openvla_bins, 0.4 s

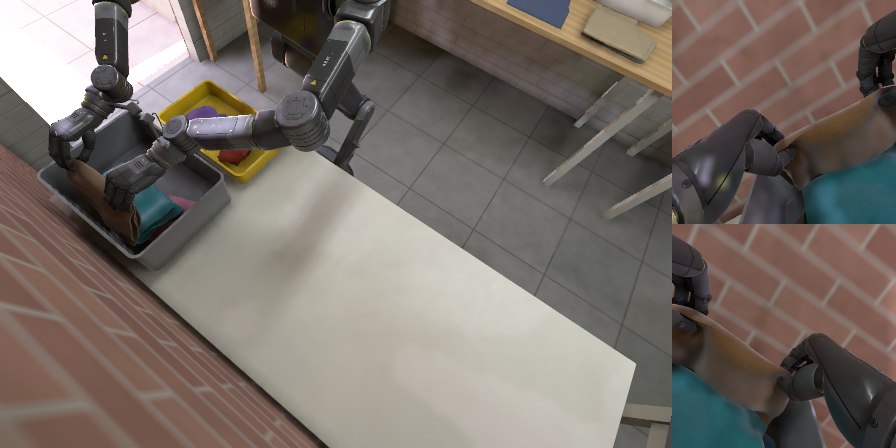R -649 -147 814, -29 84 46, -41 33 -85, 4, tips 12 41 123, 17 59 126, 3 61 127, -12 55 123, -27 53 110. L -519 -56 782, -53 67 52, 45 -30 84, 1, tips 21 -43 123, 16 -62 126, 3 -57 125, -12 -51 120, -27 -54 109. Base. Camera 892, 7 -42 -90

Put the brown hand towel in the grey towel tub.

135 121 138 133 130 127 0 128 128 128 128 128 128 128 128 128 128 128 128 128 128 128 136 121 138 132 132 127 0 128 128 128 128 128 128 128 128 128 128 128 128 128 128 128 128 128 128
